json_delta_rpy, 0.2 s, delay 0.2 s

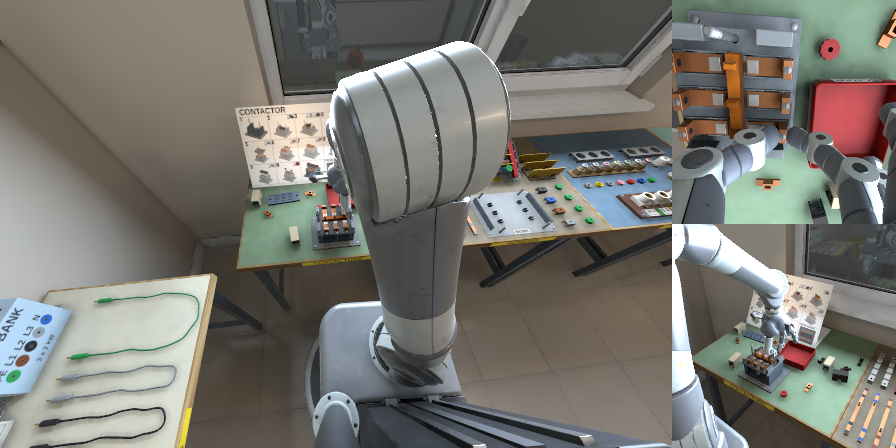R 503 100 108, 6 1 -100, 100 6 6, 5, tips 0 -17 175, 30 98 175, 0 12 178, -30 94 176. Base. Head -3 56. Camera 11 152 703, 56 -3 -83, -6 -100 0

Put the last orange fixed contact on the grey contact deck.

{"arm": {"position": {"x": 2.2, "y": 16.3, "z": 17.1}, "rotation": {"roll": 0.0, "pitch": 0.5, "yaw": -3.9}, "grip": 0.09, "index": {"index_x": 0.0, "index_y": 12.4, "index_z": -7.2}, "middle": {"middle_x": 0.0, "middle_y": 1.8, "middle_z": -0.2}, "ring": {"ring_x": 0.0, "ring_y": 12.9, "ring_z": -5.9}}}
